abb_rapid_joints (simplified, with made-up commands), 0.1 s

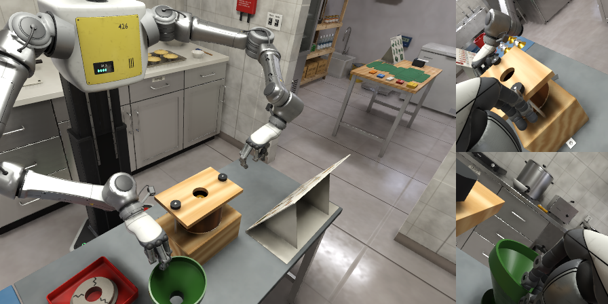R joints 38 47 -75 96 -15 -56 99, 679 -210 157, 36 -2 -93, 93 -3 36, 0, tips 18 45 133, 27 58 136, 8 60 135, -11 45 61. L joints 67 60 -76 91 121 -58 -70, 620 238 265, 0 0 -100, 18 98 0, 69, tips 12 -8 134, 26 -94 135, 6 -94 135, -11 -43 71. Torso joints 887. Base. Camera 1096 -489 865, -53 64 -56, 72 68 10
T_ROB_R: MoveAbsJ [37.6,46.9,-75.3,95.7,-14.7,-55.8,99.5], v10, fine, tool0;
T_ROB_R: g_MoveTo 0.0;
T_ROB_R: Set_thumb [17.8,45.3,133.2];
T_ROB_R: Set_index [27.1,58.1,135.9];
T_ROB_R: Set_middle [7.8,60.0,134.8];
T_ROB_R: Set_ring [-10.8,45.1,61.2];
T_ROB_L: MoveAbsJ [66.9,60.4,-76.0,91.2,121.0,-58.4,-70.3], v10, fine, tool0;
T_ROB_L: g_MoveTo 69.3;
T_ROB_L: Set_thumb [11.7,-8.4,133.7];
T_ROB_L: Set_index [25.9,-94.1,135.3];
T_ROB_L: Set_middle [6.4,-93.7,134.9];
T_ROB_L: Set_ring [-10.8,-43.5,71.1];
Set_torso [886.6];
Set_base [0.0,0.0,0.0];

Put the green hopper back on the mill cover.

T_ROB_R: MoveAbsJ [42.5,52.9,-76.2,102.1,-9.2,-49.5,93.9], v300, fine, tool0;
T_ROB_R: Set_thumb [22.9,84.5,108.7];
T_ROB_R: Set_index [19.0,32.8,122.7];
T_ROB_R: Set_middle [5.6,40.1,122.9];
T_ROB_R: Set_ring [-10.8,46.1,60.7];
T_ROB_L: MoveAbsJ [66.8,60.4,-76.0,91.1,120.9,-58.4,-70.4], v10, fine, tool0;
T_ROB_L: g_MoveTo 70.0;
T_ROB_L: Set_thumb [11.5,-8.3,133.6];
T_ROB_L: Set_index [25.8,-93.9,135.3];
T_ROB_L: Set_middle [6.4,-93.9,134.9];
T_ROB_L: Set_ring [-10.7,-43.8,71.5];
Set_torso [887.4];
Set_base [-0.1,-0.2,0.0];
